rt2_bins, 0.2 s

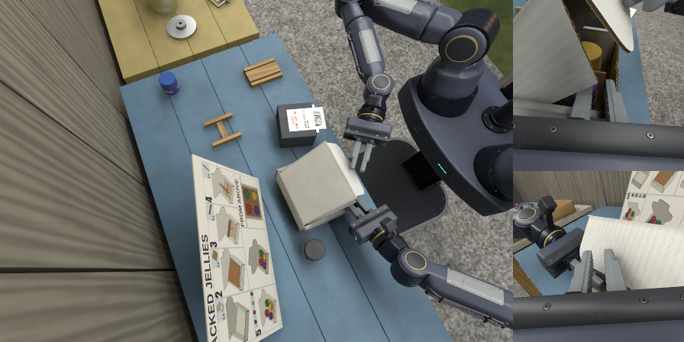R 453 -25 169, 65 74 -14, 73 -67 -16, 13. L 483 31 85, 6 -93 -37, -100 -7 1, 14. Base. Camera 786 106 861, -12 -31 -94, -92 40 -1

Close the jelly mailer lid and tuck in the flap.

0 138 129 120 128 104 128 223 128 128 128 128 128 128 223 128 128 128
